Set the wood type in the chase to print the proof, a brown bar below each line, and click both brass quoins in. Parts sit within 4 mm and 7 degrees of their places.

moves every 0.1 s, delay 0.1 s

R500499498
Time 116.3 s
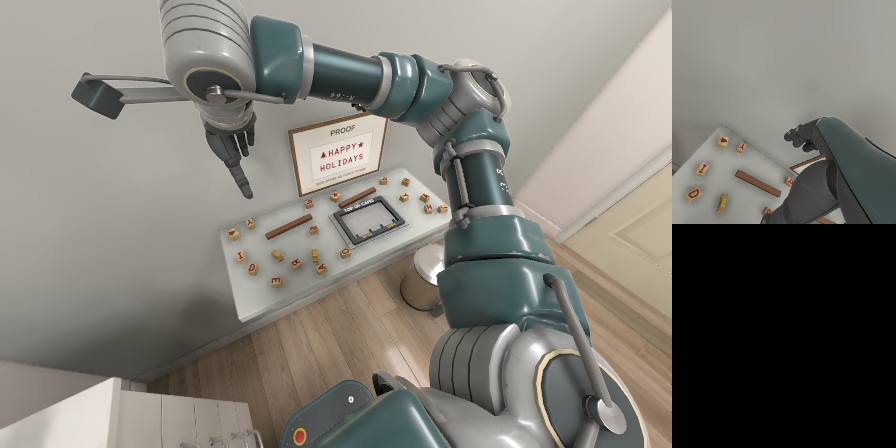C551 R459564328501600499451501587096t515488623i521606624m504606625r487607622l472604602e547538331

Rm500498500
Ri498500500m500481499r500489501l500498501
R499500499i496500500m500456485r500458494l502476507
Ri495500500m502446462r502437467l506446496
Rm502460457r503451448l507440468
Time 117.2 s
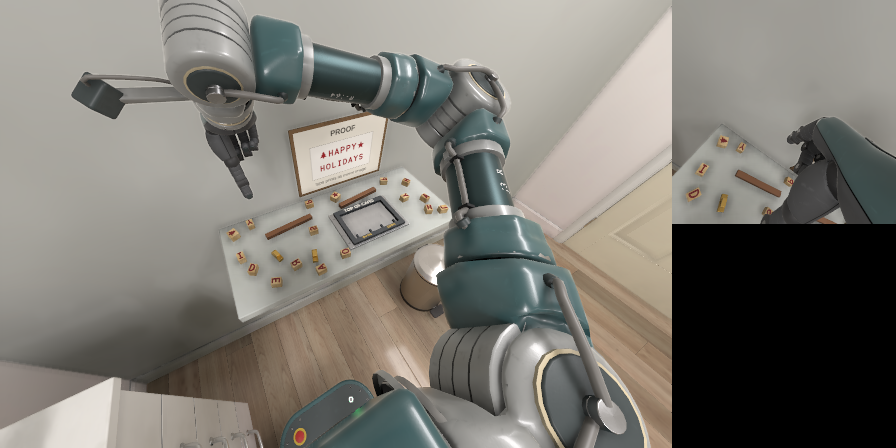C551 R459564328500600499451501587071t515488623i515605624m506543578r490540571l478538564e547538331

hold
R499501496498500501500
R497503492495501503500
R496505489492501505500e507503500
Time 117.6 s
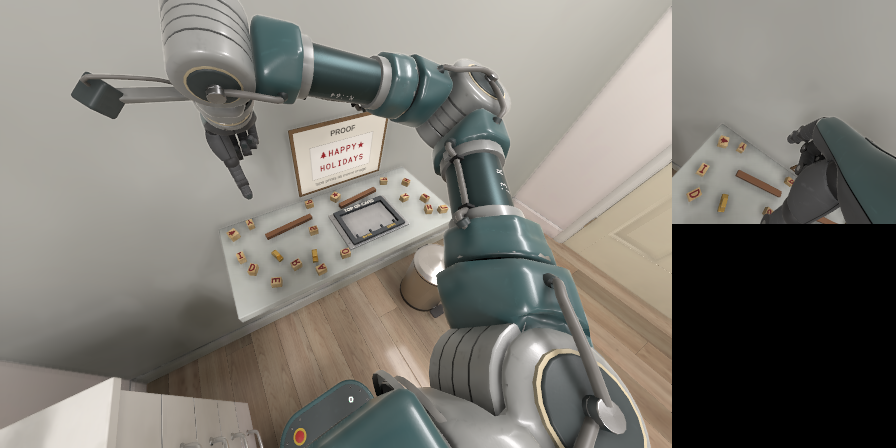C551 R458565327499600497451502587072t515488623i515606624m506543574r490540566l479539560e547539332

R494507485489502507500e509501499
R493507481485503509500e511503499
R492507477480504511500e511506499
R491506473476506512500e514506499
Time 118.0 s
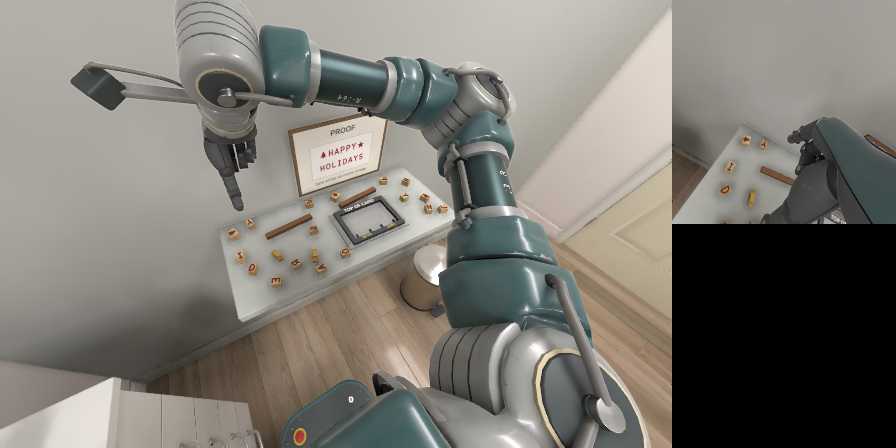C551 R455567320488597479453513587072t515488623i515606624m506543574r490540566l479539560e551539331

R491503469471508513500e515506498
R491499467467511514500e517506497
R490493466463513514500e518508497
R490486466458516514500e520508496
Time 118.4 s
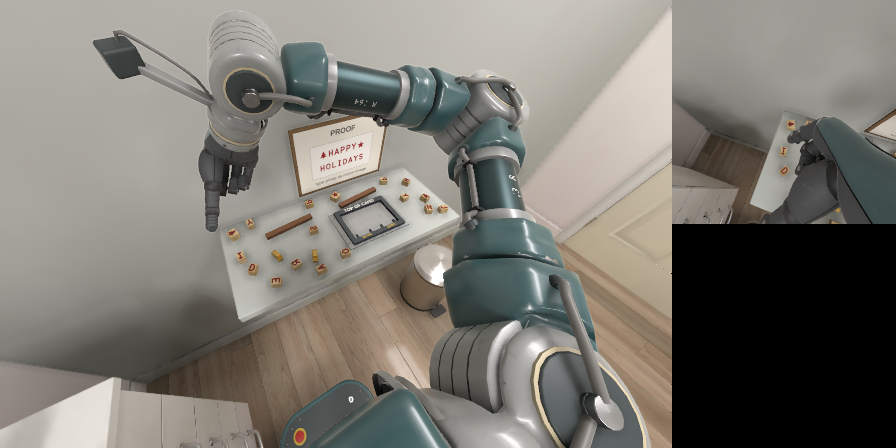C551 R451568306465575444460542581072t515488623i515606624m506543574r490540566l479539560e557542330

R491479470454518513500e521509495
R492472476449521512500e523510494
R493467485445523510500e523512494
R494463496441524508500e524511493
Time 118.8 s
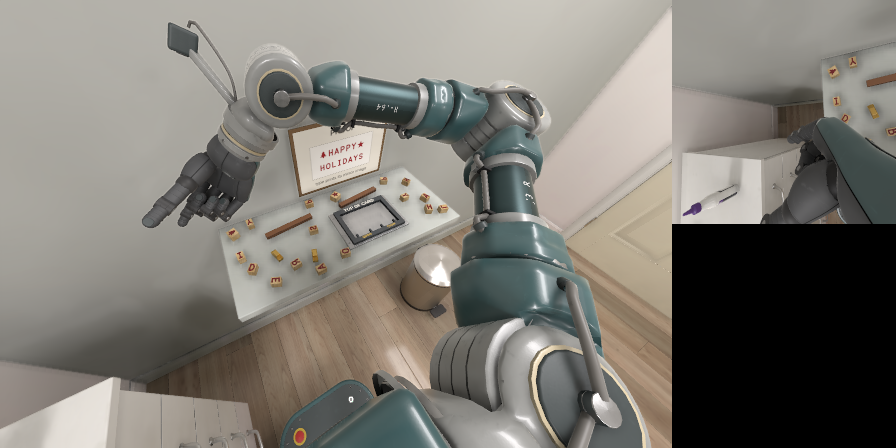C551 R446555294437518425468582547072t515488623i515606624m506543574r490540566l479539560e566545328

R496461508438525507500e525509491
R499463522435526506500e525511490
R504468536432527505500e524513489
R508477548430527504500e525512488
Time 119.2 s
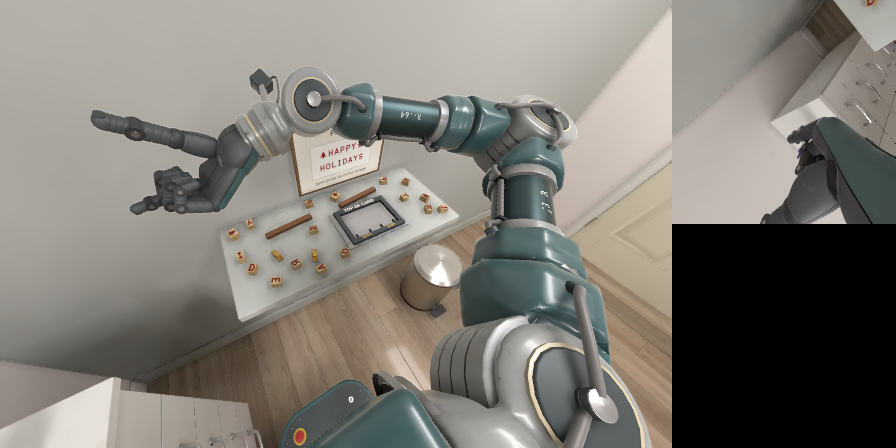C551 R444538302415457468465590474072t515488623i515606624m506543574r490540566l479539560e576549324

R514488557429527505500e525509486
R520502562429527506500
R526516563429528506500
R532529561430529507500
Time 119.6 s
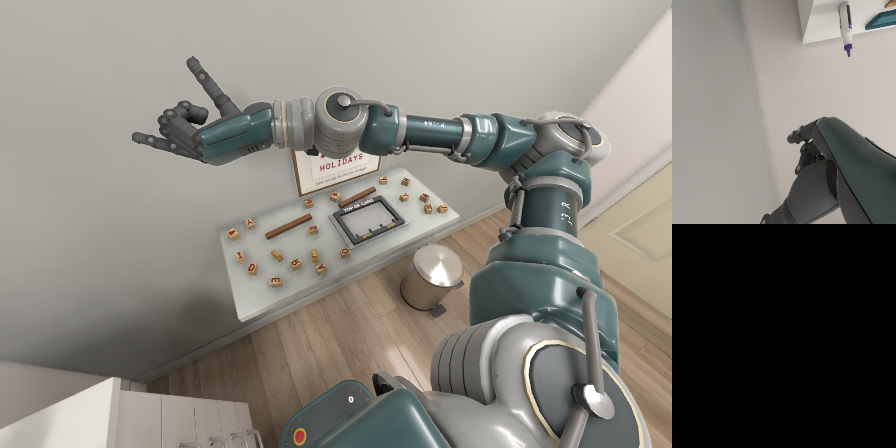C551 R451535330422464551439529427072t515488623i515606624m506543574r490540566l479539560e585552319

R538540555433530509500e522509484
R544551546435531510500e522506482
R548557535438532510500e521504482
R550560523443533509500e519505483
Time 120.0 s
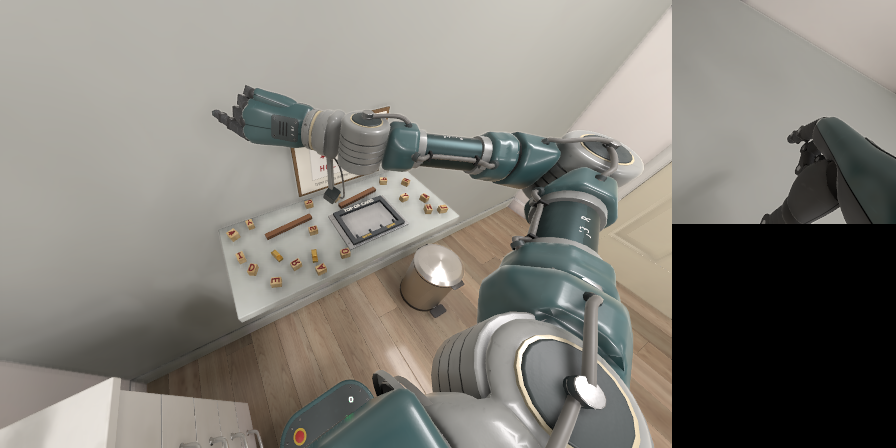C551 R469556354455530584414461468072t515488623i515606624m506543574r490540566l479539560e594554312

R551562512447534508500e517505483
R552557503453535508500e516503483
R551548497461535507500e515501484
R548541492467534506500e513501484
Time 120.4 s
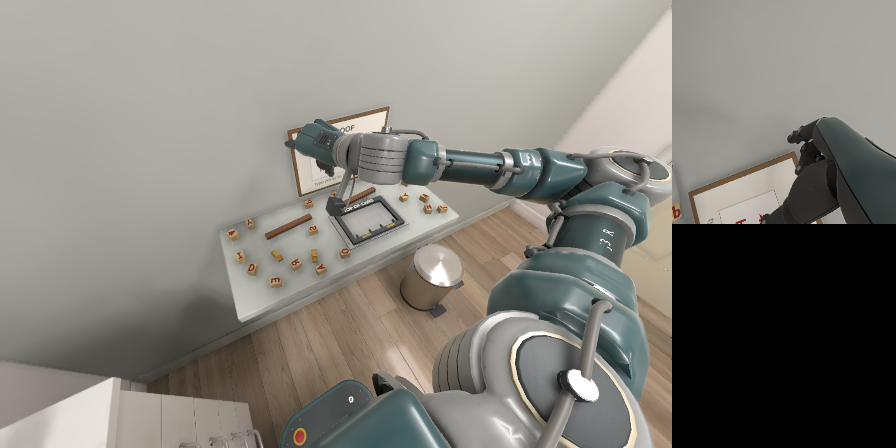C551 R492583358485581556423455545072t515488623i515606624m506543574r490540566l479539560e600556305

R545536488471532505500e512501486
R541531485475530504500e511501487
R536526484479527502500e509500488
R531521484483523501500
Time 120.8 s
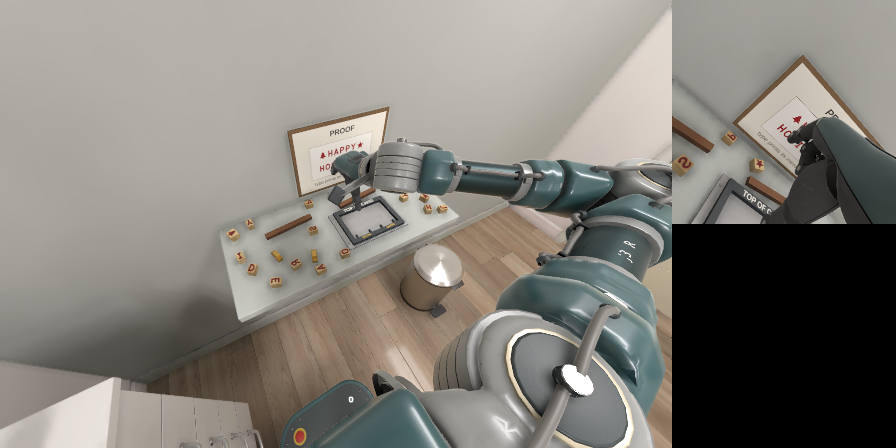C551 R511599352496597522457478588072t515488623i515606624m506543574r490540566l479539560e605556299

R526516484486520500500
R521513486489517500500
R515509489492512500500
R510506492495508499500
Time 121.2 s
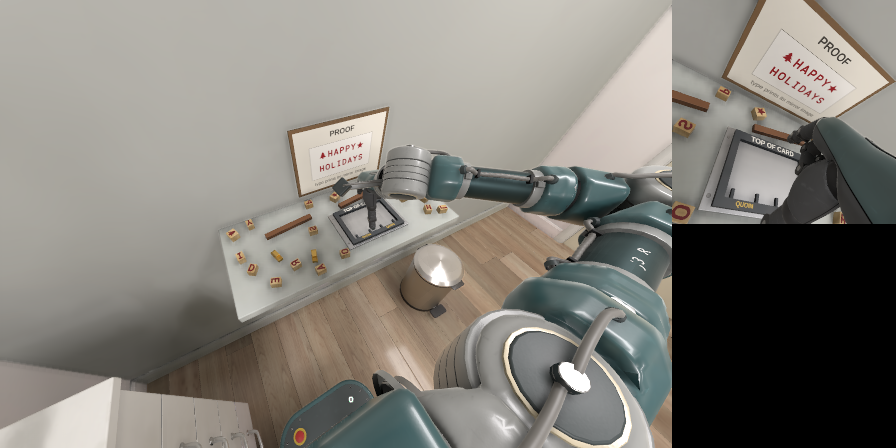C551 R522606346499600503484497599072t515488623i515606624m506543574r490540566l479539560e607556296

R505502495498504499500
R501500497
hold
R499499499500500500500
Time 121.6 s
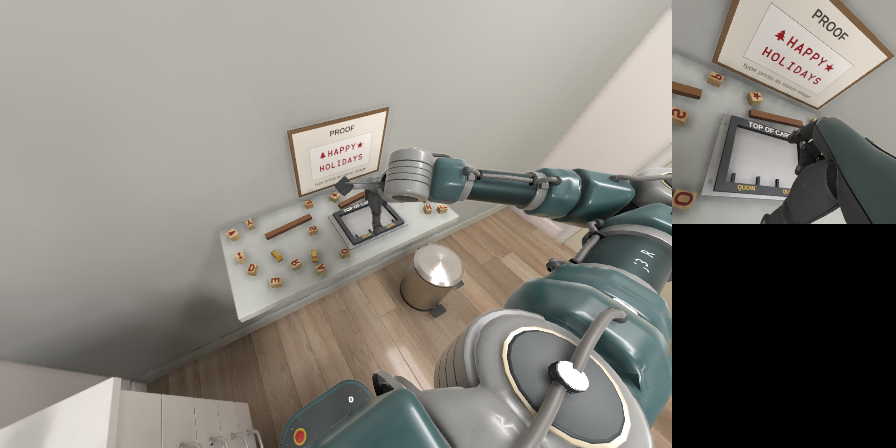C551 R524607344500600500489500599072t515488623i515606624m506543574r490540566l479539560e607556296

hold
Rt500504501i500497501
R499498500500501500500t500509502i500491502
R498497502500502500500t500511501i500489501
R495498506500504501500t500513500i500488500
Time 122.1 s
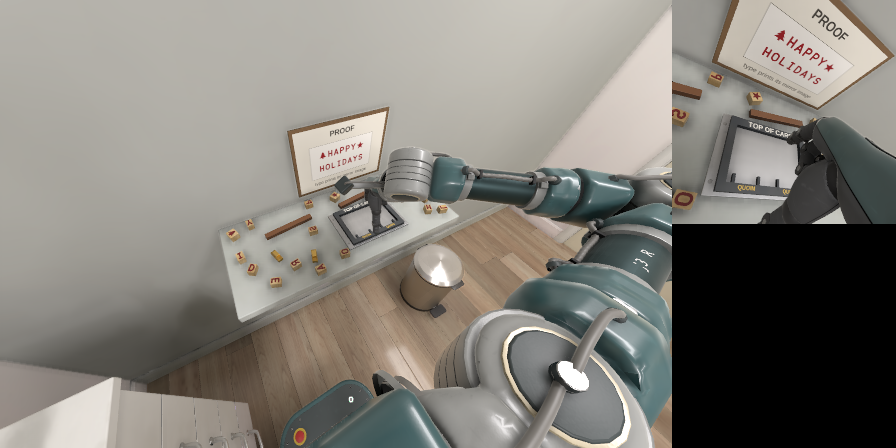C551 R524607345500600500490500600062t515494625i515599626m506543574r490540566l479539560e606556297

R493499510500506501500t500510500i500489500
R491501514500508502500t500511500i500488500
R489501516500509502500t500513500i500487500
R488502518501510502500t500511500i500488500
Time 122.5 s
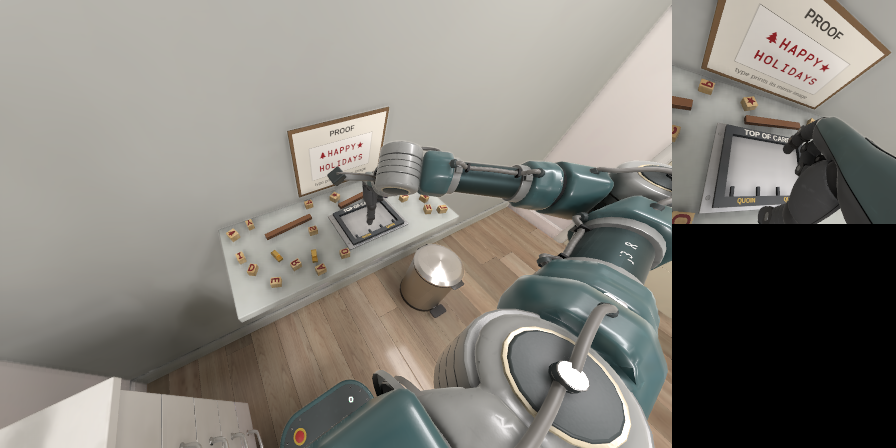C551 R521607350497600500500500600040t515509625i515583625m506543574r490540566l479539560e602557303

R488503518501511502500t500510500i500490500
R488503519501512503500t500508500i500495500
R489503519501511503500t500500499i500497500e484497517
R488503519501511503500t501512498i501485497m500500499r500501498l500500498
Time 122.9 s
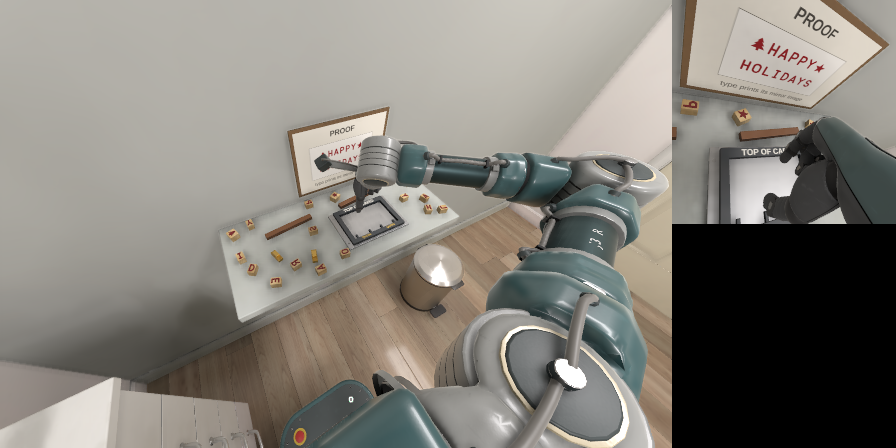C551 R516609358494600501516500599022t515521625i516572625m506543574r490540566l479539560e594558311

R488503518501511502500t500502500i500499500m500500501r500501500l501500500
R488505518501511502500t500510498i500491498m500500499r500500499l500500499
R488505519501511503500t499497501i499506501m500500501r500500501l500500501
R488505519502511503500i499505501
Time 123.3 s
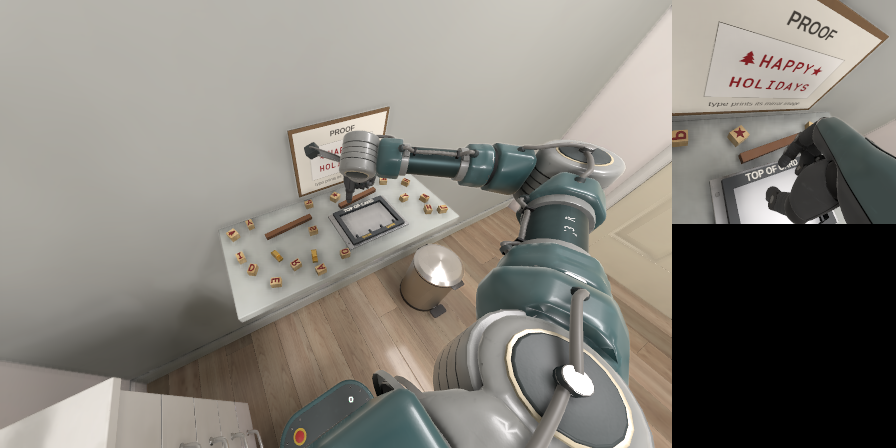C551 R511611367490599503531500595011t515528623i516564624m506543573r490540565l479539559e586558318

R488506518502511502500
R488507517501511502500
R489506517501510502500e482500511
R491506515502509502500
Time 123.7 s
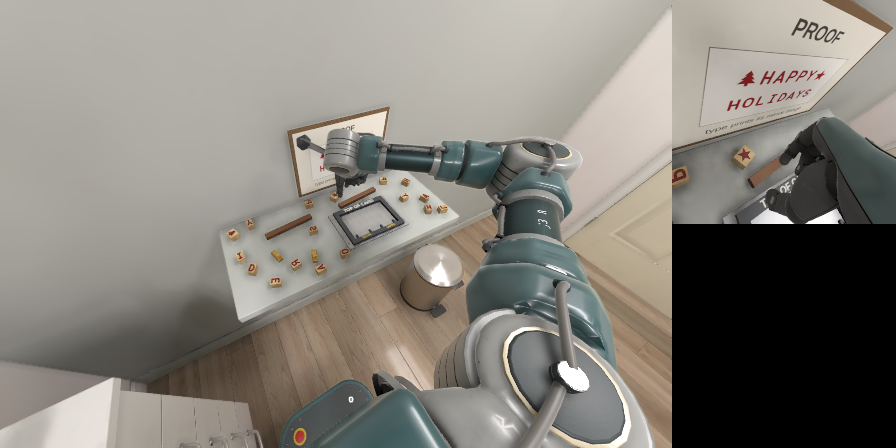C551 R506614375487599506546501589018t515523625i515570626m506543574r490540566l478539560e578559323

R491505513502508502500
R493506509501506501500
R495504507501505501500
R497503504
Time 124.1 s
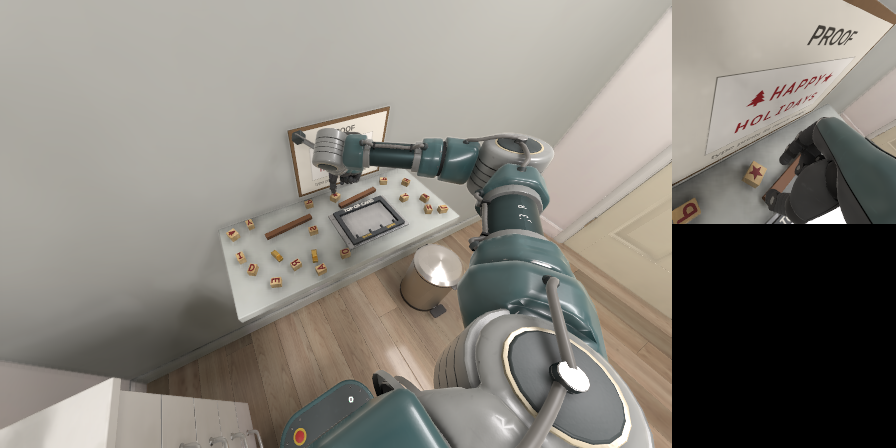C551 R502616381486599509555500583018t515523625i515570626m506543574r490540566l478539560e572560326

R498503502
R498502500500501500500
R499500499
hold
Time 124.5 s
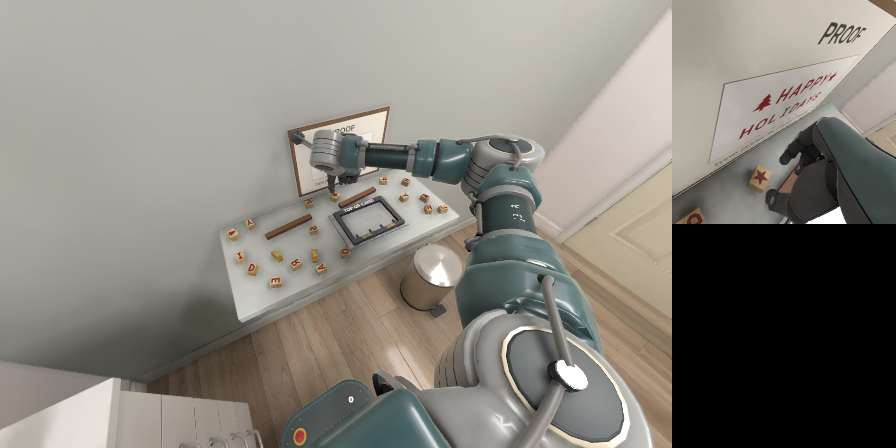C551 R501618382486599509558501582018t515523625i515570626m506543574r490540566l478539560e571561326

hold
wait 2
R500499498
R500498497
hold
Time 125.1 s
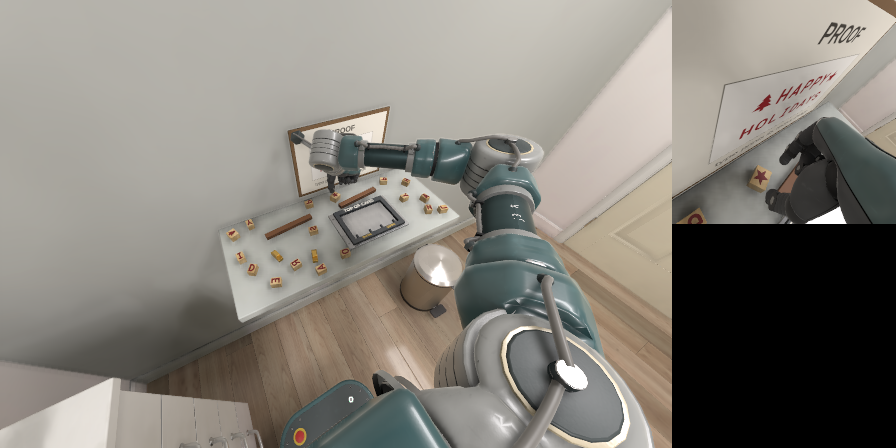C551 R502617382486599509558501582018t515523625i515570626m506543574r490540566l478539560e571561326

R499499498
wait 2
R498501503501499500500
R495503509
R495509509
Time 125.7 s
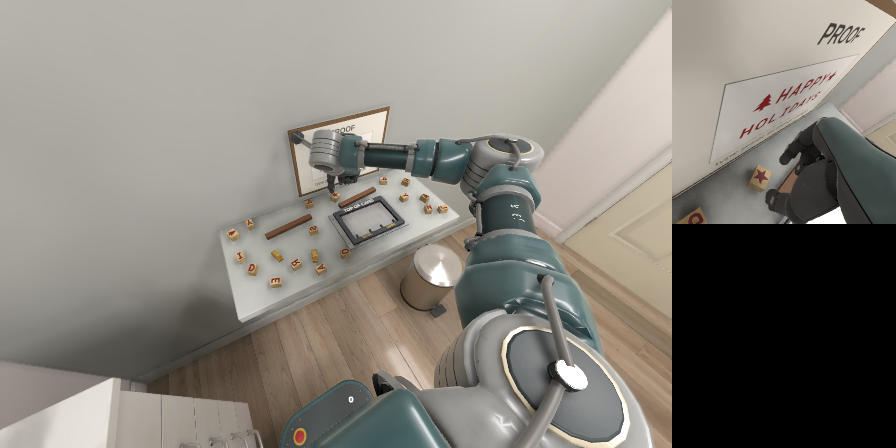C551 R501618383486598510557500582018t515523625i515570626m506543574r490540566l478539560e570561327

R497514504
R500518500501499500500
R501521498
R500519498
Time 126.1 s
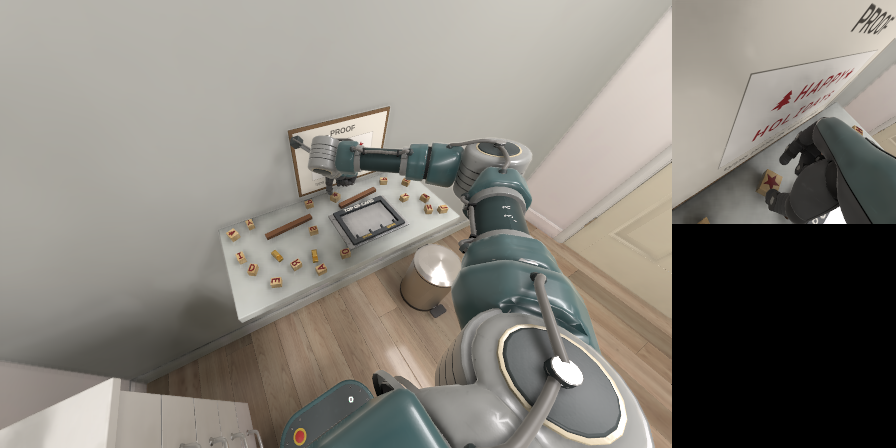C551 R500624385486598510556500583018t515523625i515570626m506543574r490540566l478539560e569564327

R499515499
R499508499
hold
hold
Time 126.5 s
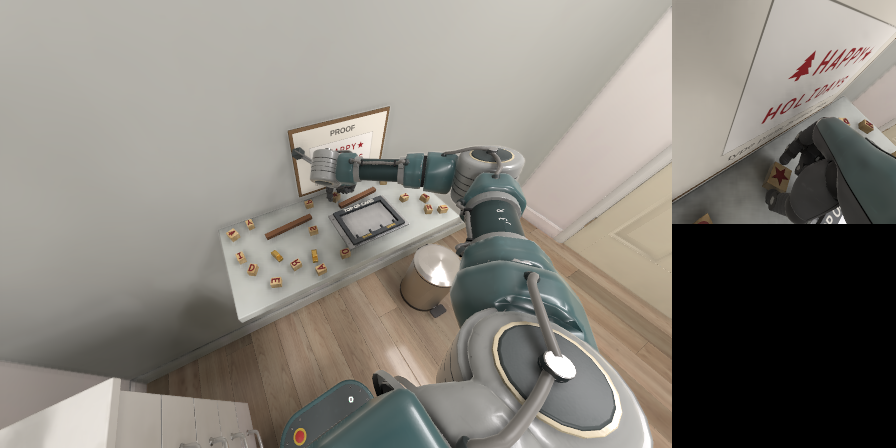C551 R500630385485598510556500583018t515523625i515570626m506543574r490540566l478539560e569566327

R500499499
Rt500503500i500498500
R500500499t500507500i500494500
R500500499499501499500
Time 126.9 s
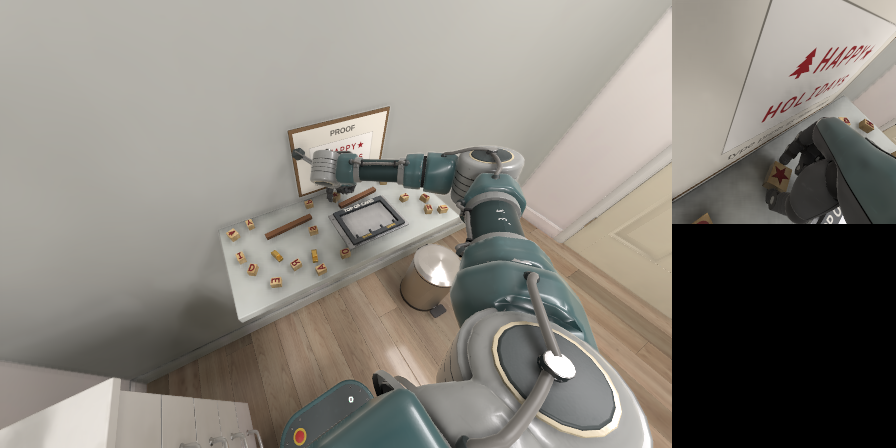C551 R500630385485598510556500583015t515526625i515568626m506543574r490540566l478539560e569566327

R501500499t500506500i500494500
R500500499t501504499i501495499l500500499
R500497499t501508497i501491497m500500498r500500498l500500498
R500494499t501512496i502488496m500500497r500500497l501500497e501496500
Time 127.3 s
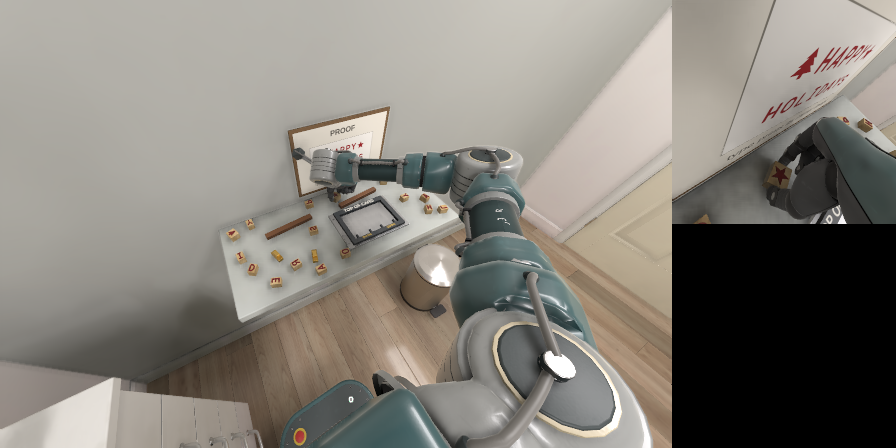C551 R501630385486599510557500582012t515527625i515566626m506543574r490540566l478539559e568566327

R499488499m500500497e502493500
R499485498t501513497m500500497r500500497l501501497e502493500
R499481493500495500500m500500497r500500497
R499479487500487500500m500500497r500500497l500500498
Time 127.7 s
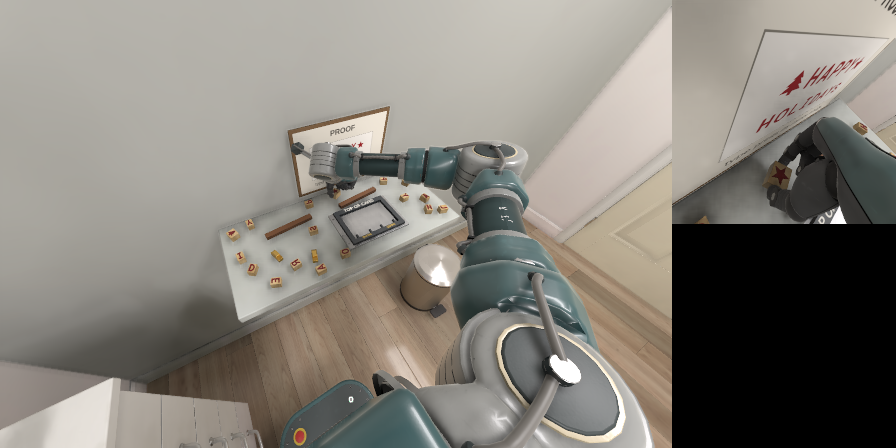C551 R500624384486599509555500584012t515528624i516566625m506543570r490540562l479540555e570563327

R499482475500475500500m500500497r500500497l500500498
R497489463499462500500
R497495456499454500500i501488497m500500497r500501497l500501498
R496498453499451500500e541493472
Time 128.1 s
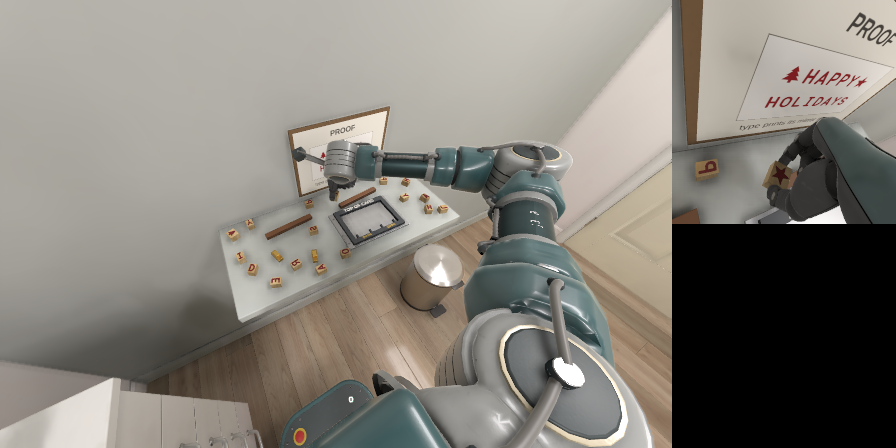C551 R499619371484599501508500600012t515528624i515566625m506543566r490541559l479540553e584561319

R495500452499450501500m500500497l500501498e536493472
R494501452499449501500m500501498r499501499e530494475
R495503454499451501500
R495503458499455501500
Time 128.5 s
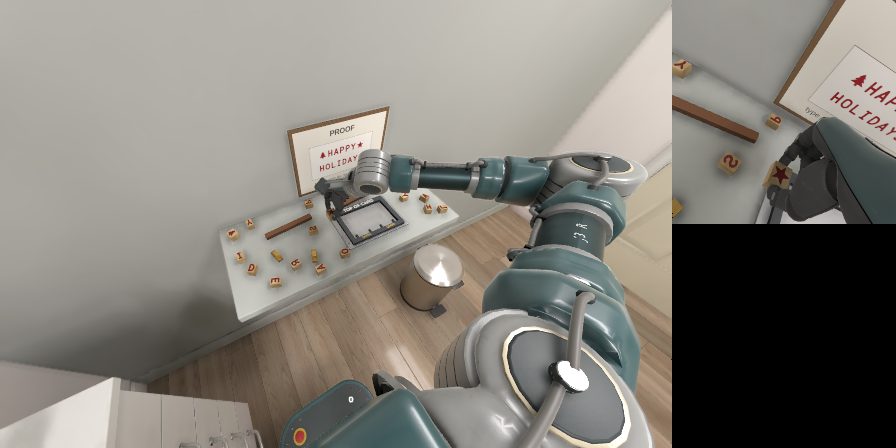C551 R498619351487599489440501580012t515528624i515566625m506544563r490542557l478541551e596558309

R496504468500466501500m500501499r500501499l500501500
R497506478500477501500
R498511488499488500500
R499516495
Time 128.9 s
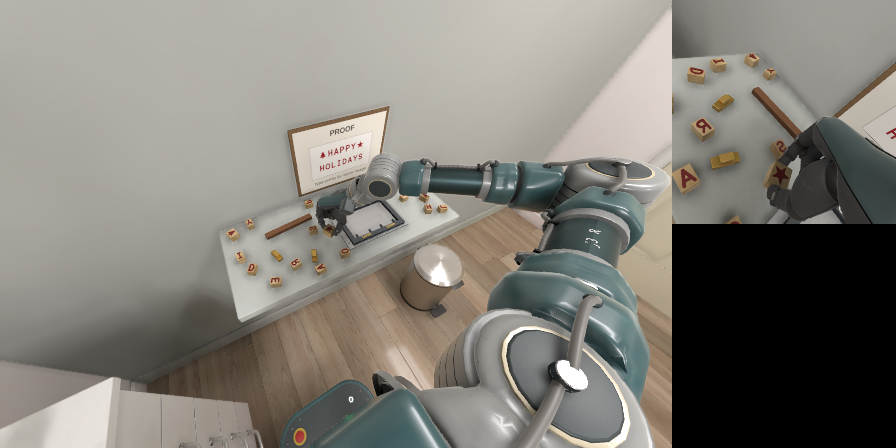C551 R497622341491599485416500554012t515528624i515566625m506545563r490543556l478542551e598559308

R500518498
R500518499500500500500
R500513499
R499507498
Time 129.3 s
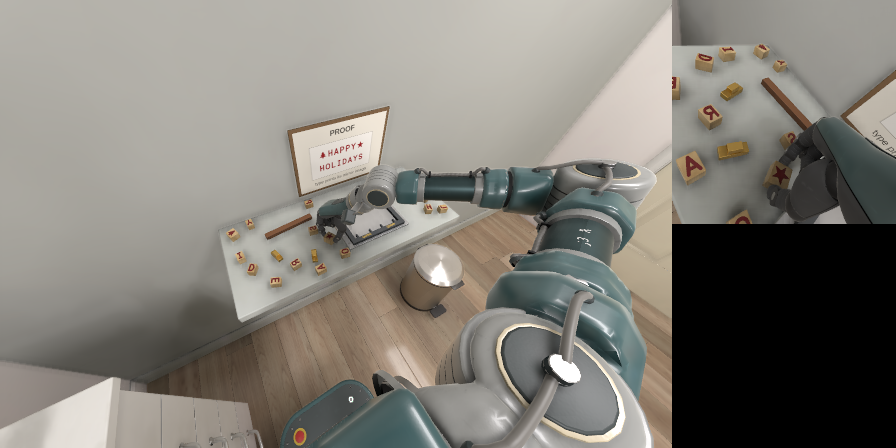C551 R497629341491598485415501553012t515528624i515566625m506545563r490543556l478542551e597560308

hold
hold
Rt501511497i502489497
R500500499t500505499i501495499
Rt500499500i500501500
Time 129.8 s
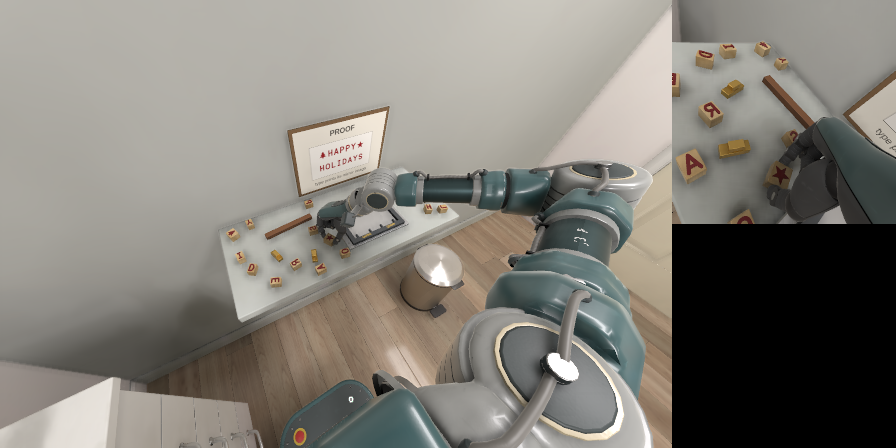C551 R497630341491598485415500553013t515528624i515566625m506545563r490543556l478542551e597560309

Rt500499500
Rt500498500i500502500
Rt500498500i500502500
Rt500497500i500503500
Rt500497500i500502500m500499502r500499502l500499501
Rm500499506r500499504l500498503
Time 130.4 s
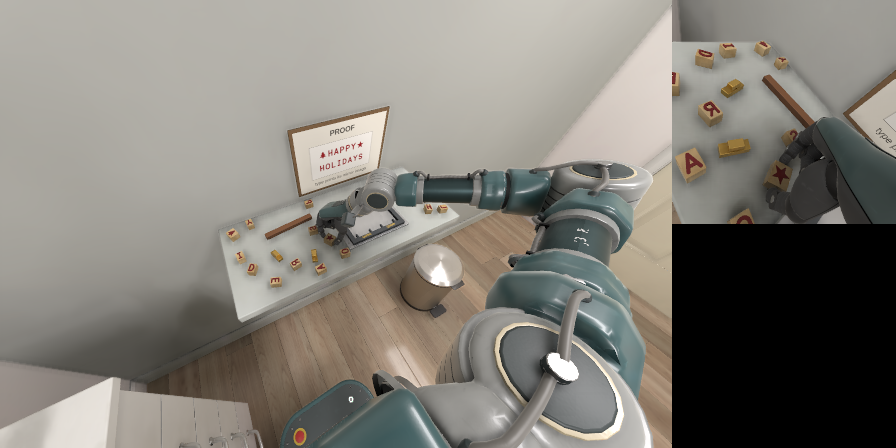C551 R497630341491598485415501553019t515524624i515571625m506545563r490542557l478542551e597561309

Rm500498507r500499503l501498506
Rm500499507r500499506l500499504
R499498498m500500502l500500502
R499496498m500500502r500499505l500500502
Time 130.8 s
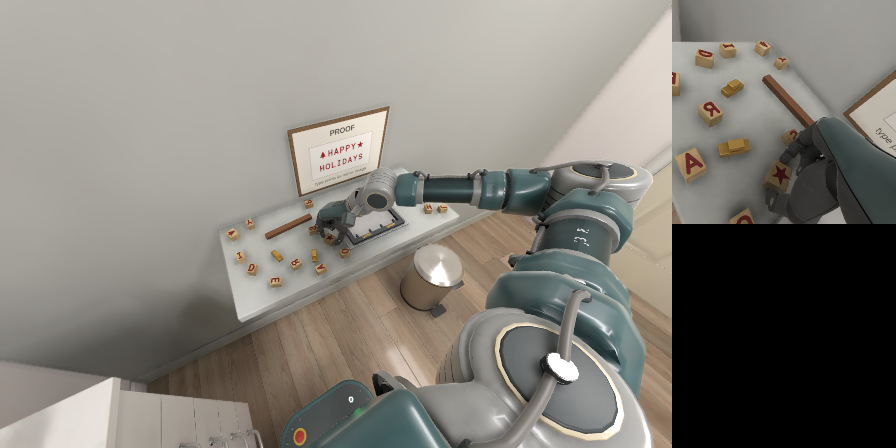C551 R497630341491598485415501553019t515523624i515571626m506543571r490540563l478540556e597560309

R499493499m500500502r500500502
R500491499r500500502
R500490498501505500500m500500502l501500501
R500490498501512499500m500501502
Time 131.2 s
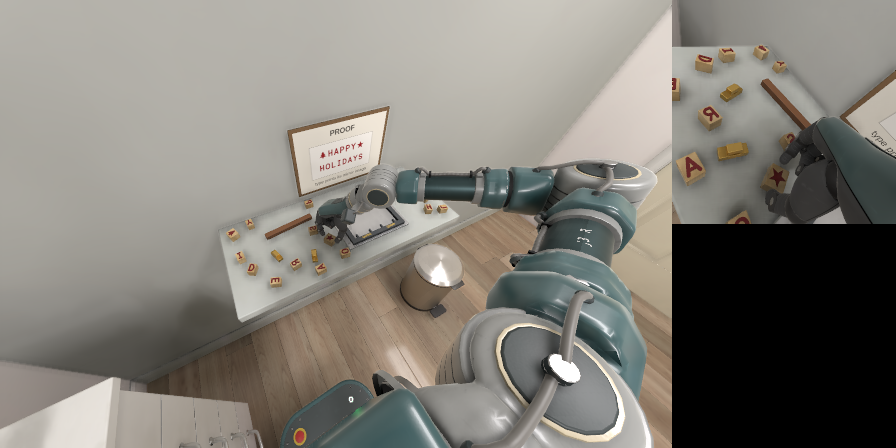C551 R497626341491599485417500555019t515523624i515571626m506543573r490540566l478540558e598560308

R500493498502521498500
R500496497503530497500l500499501
R499498497503536497500
R498498498503542497500
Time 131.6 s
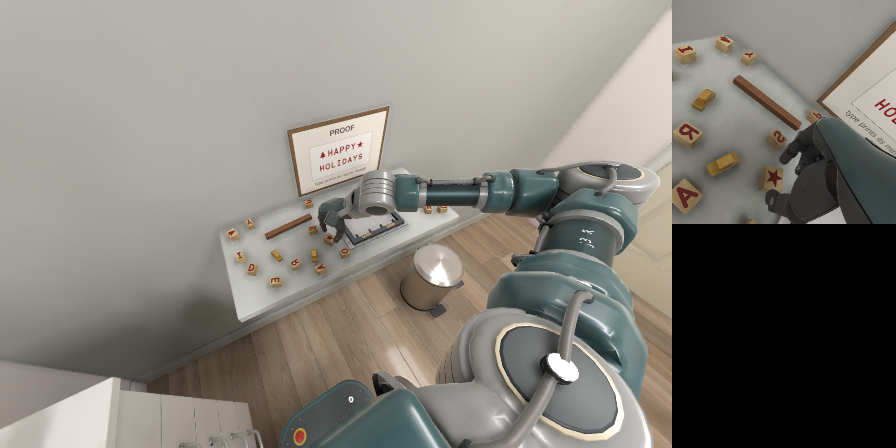C551 R497625340490599492444501583020t515523624i515571626m506544574r490540566l479539559e596561309

R498498499503546496500
R498498498502548495500
R498499498501548494500e449510534
R498499498500546494500
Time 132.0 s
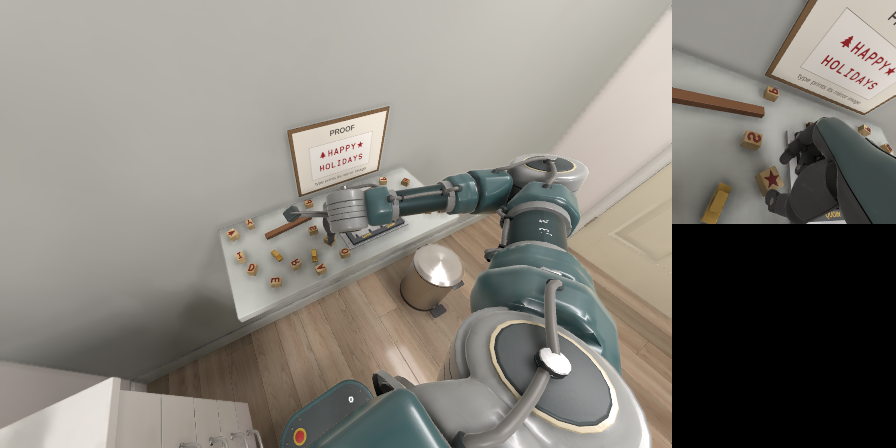C551 R497624341494600500509500600020t515523624i515571626m506544574r490540566l478539559e580565321

R499499497499540495500
R500500497499529496500e468507513
R500500498499518497500e479499508
R500500498499508498500
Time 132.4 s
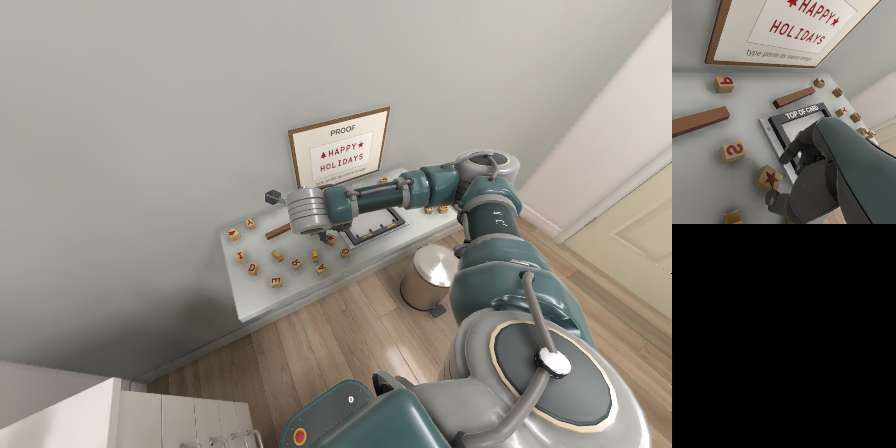C551 R497624340499600501551500586020t515523624i515571626m506544574r490540566l478539559e566568328

hold
hold
R499499499
hold
hold
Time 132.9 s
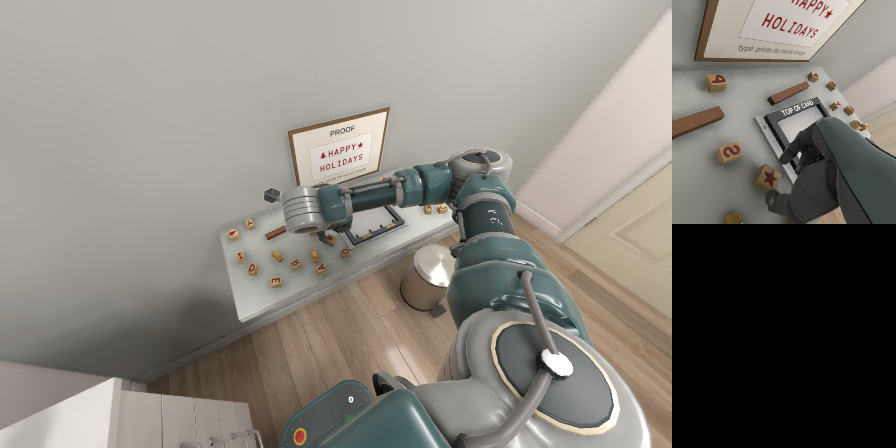C551 R497625340500600500553500585020t515523624i515571626m506544574r490540566l478539559e565568328

R499500499
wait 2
Rt500501500i500499500
R500505499500501500500t500503499i500497499
R500510499t501508499i501492499m500500498r500500498l500501498
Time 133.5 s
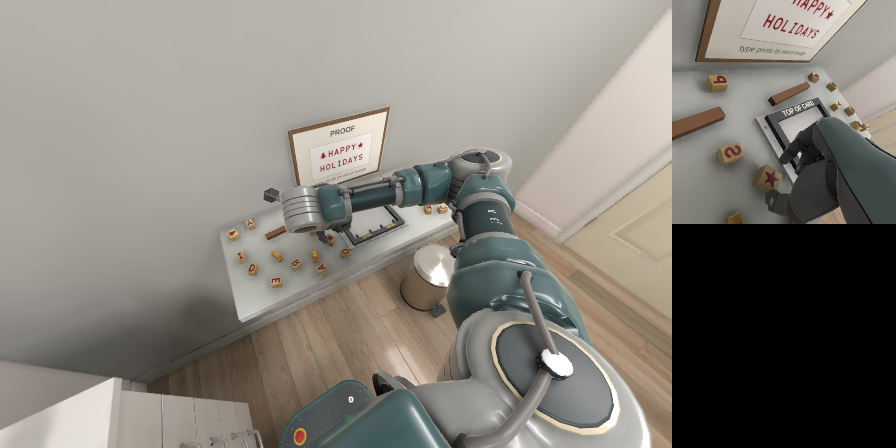C551 R497625341500600500553500585018t515524624i515570625m506544574r490540566l478539559e565568328

R500513500t500502500i500498500m499500500r500500499l501500500
R500512499t500504499i500496499m500500499r500500499l501500499
R500507499t499496501i499503501m500500501r500500501l500500501
Rt500496501m500500501l500500501
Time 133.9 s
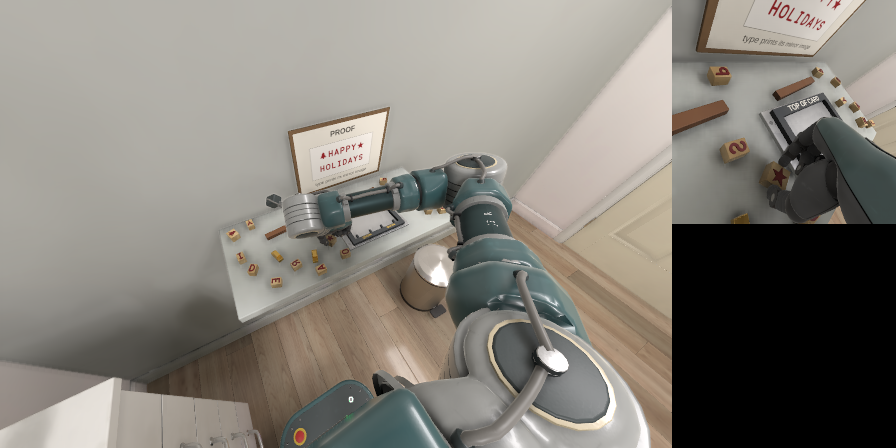C551 R497630341500600500553500585013t515527624i515567625m506544573r490540565l479539559e565570328

Rt500496501i500503501
Ri500501500
Rt500504500i500495500
R499500498t500507500i500493500
R499501499i500493500
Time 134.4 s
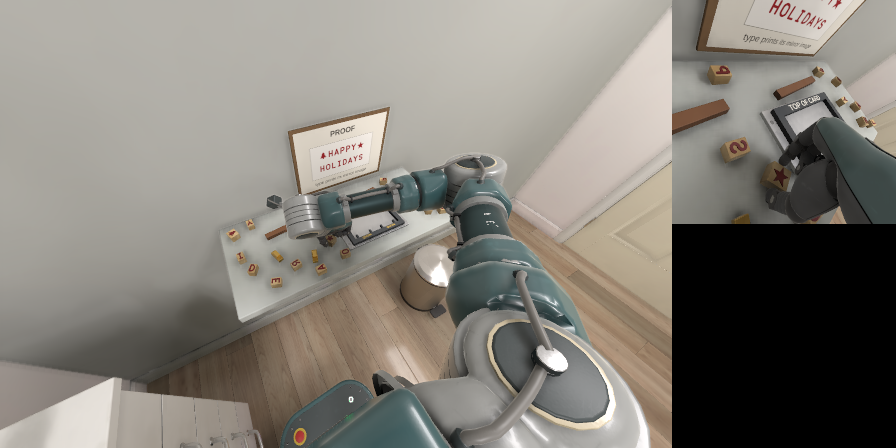C551 R497630341500600500553500585013t515527625i515566626m506544574r490540566l479539560e565570328

R500501499t500501499i500497499
Rt501505498i501493498m500500499r500500499
R500497498t501510497i501490497m500500497r500500497l500500498
R499492498t501513497i502488497l501500497
R499487499m500500497r500500497e502492501
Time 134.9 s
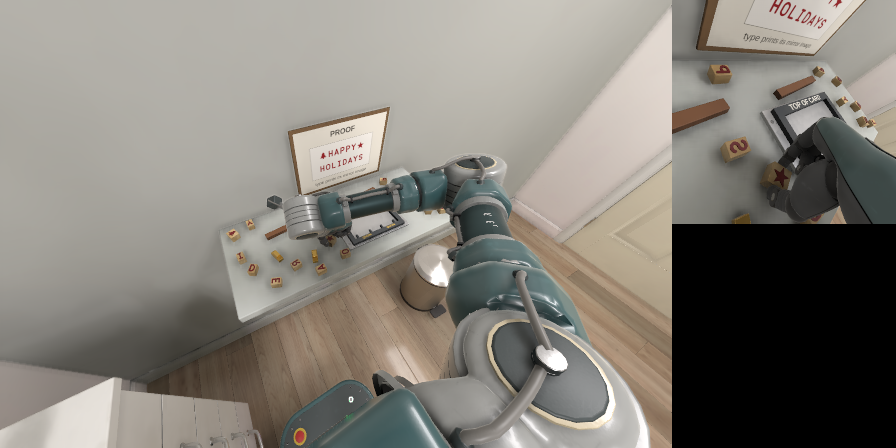C551 R497630341500600500553500585011t515528624i515564626m506544572r490540564l479539558e565570328

R500484500500498501500m500500497r500500497l501501497e504483501
R504481506500489500500i501488496m500500497r500500497e516477497
R509480514500478500500m500500497r500500497l500500498e531478489
R514486523500466500500m500500497r500500497l500500498e548485478
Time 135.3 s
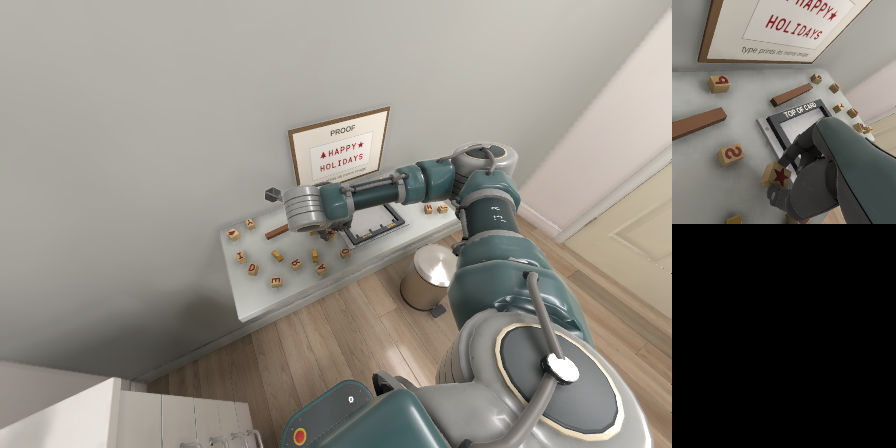C551 R498623343500600500544500590010t515528624i515563626m506544569r490540561l479540555e571562326

R517494530500457500500e557493468
R518499533500453500500m500500497r500501498l500501498
R517501531500453500500
R513503525501463501500
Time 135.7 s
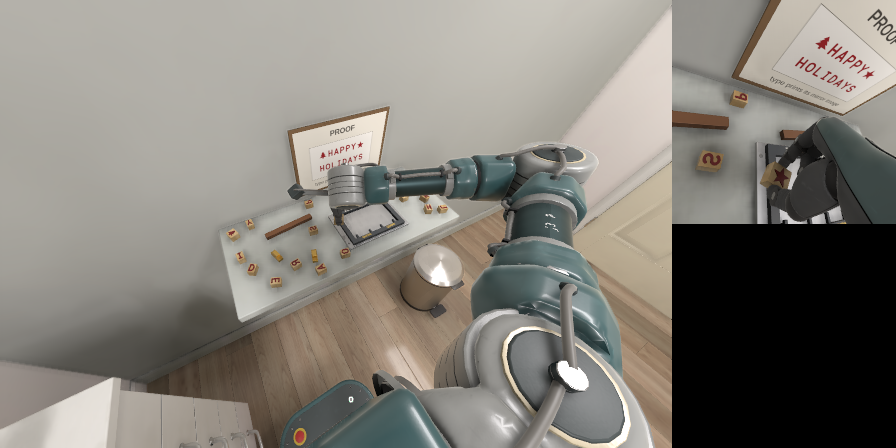C551 R505621356500600499484501599010t515528624i515563625m506544565r490541558l479540553e592559313

R509505517501475501500m500501498r499501499l500501499
R504504508501487501500
R502501502
Rr500501499
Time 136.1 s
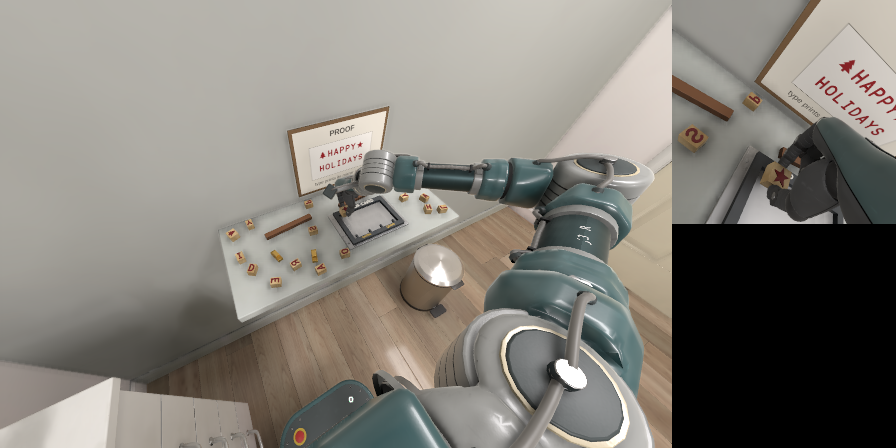C551 R508622362499600500453500588011t515528624i515563625m506545563r490542557l478541552e596559309

hold
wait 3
R500500498
R500500498500499500500
hold
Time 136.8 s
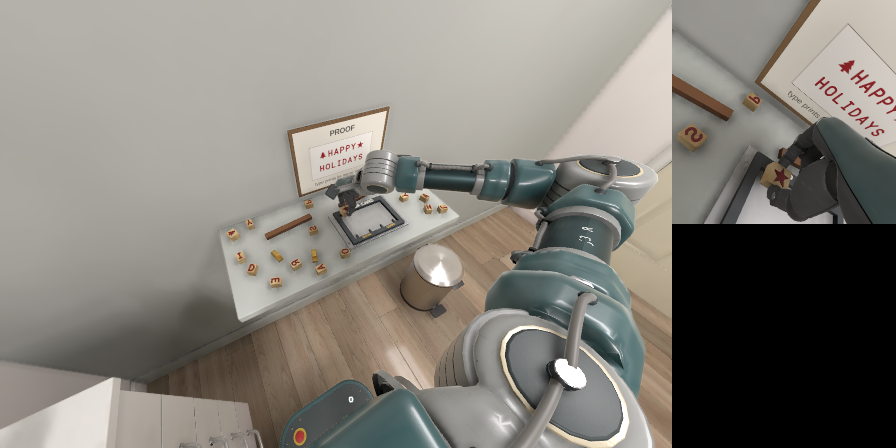C551 R508622362499600500453499589011t515528624i515563625m506545563r490542556l478541551e596559309

hold
hold
R499500499500501499500
R499501499
R499502499
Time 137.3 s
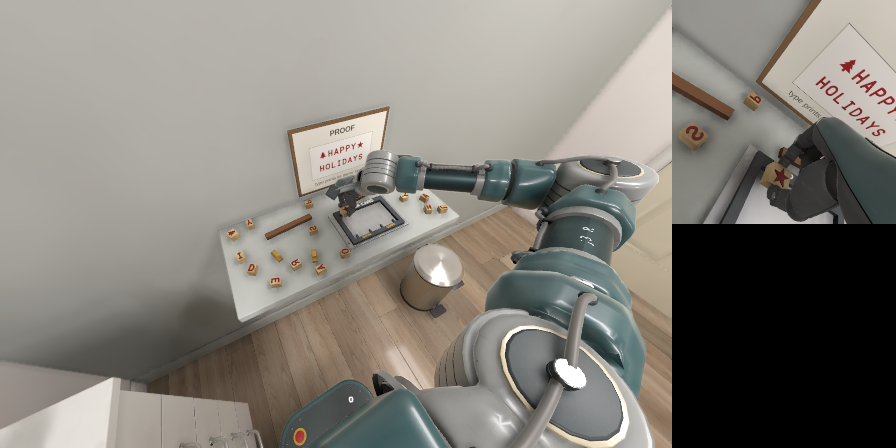C551 R508622362500600500454500589011t515528624i515563625m506545563r490542556l478541551e596559309

R499504499
R499505499
R499506498
R500506498
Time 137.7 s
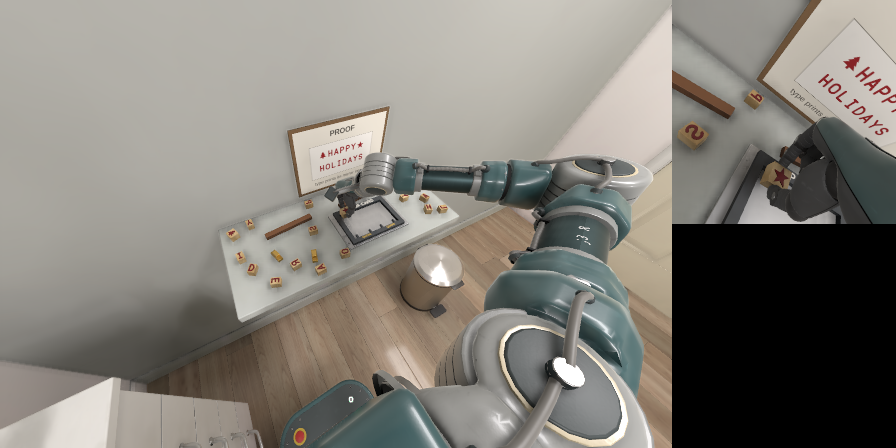C551 R508624362500600500454500589011t515528624i515563625m506545563r490542556l478541551e596560310

R500505498
R499504499
R498503499
R498502499
